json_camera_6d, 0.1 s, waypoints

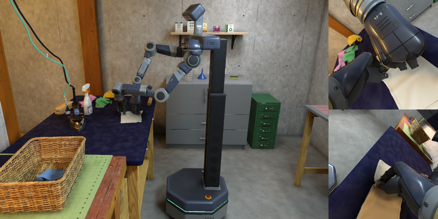R -193 24 1875, 0 95 32, -4 32 -95, 0, tips 14 36 125, 21 50 125, 4 50 126, -13 48 122, -27 48 109. L -291 22 1878, 0 95 30, -4 30 -95, 0, tips 15 -38 126, 23 -50 126, 4 -49 125, -12 -47 122, -27 -49 109. Base. Camera 1511, 0 -95 -32
{"right": {"position": [-0.193, 0.024, 1.875], "rotation": [0.999, 0.010, -0.035, -0.036, 0.320, -0.947], "gripper": 0.000, "thumb": [0.014, 0.036, 0.125], "index": [0.021, 0.050, 0.125], "middle": [0.004, 0.050, 0.126], "ring": [-0.013, 0.048, 0.122], "little": [-0.027, 0.048, 0.109]}, "left": {"position": [-0.291, 0.022, 1.878], "rotation": [0.999, 0.007, -0.035, -0.035, 0.302, -0.953], "gripper": 0.000, "thumb": [0.015, -0.038, 0.126], "index": [0.023, -0.050, 0.126], "middle": [0.004, -0.049, 0.125], "ring": [-0.012, -0.047, 0.122], "little": [-0.027, -0.049, 0.109]}, "base": [0.000, 0.000, 0.000]}

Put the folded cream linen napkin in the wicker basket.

{"right": {"position": [-0.193, 0.000, 1.866], "rotation": [0.999, 0.009, -0.035, -0.036, 0.321, -0.947], "gripper": 0.000, "thumb": [0.017, 0.055, 0.118], "index": [0.020, 0.040, 0.122], "middle": [0.005, 0.044, 0.124], "ring": [-0.013, 0.048, 0.122], "little": [-0.027, 0.048, 0.109]}, "left": {"position": [-0.291, -0.001, 1.870], "rotation": [0.999, 0.007, -0.035, -0.035, 0.302, -0.953], "gripper": 0.001, "thumb": [0.017, -0.059, 0.118], "index": [0.020, -0.039, 0.121], "middle": [0.005, -0.046, 0.123], "ring": [-0.012, -0.047, 0.122], "little": [-0.028, -0.050, 0.110]}, "base": [0.000, 0.000, 0.000]}
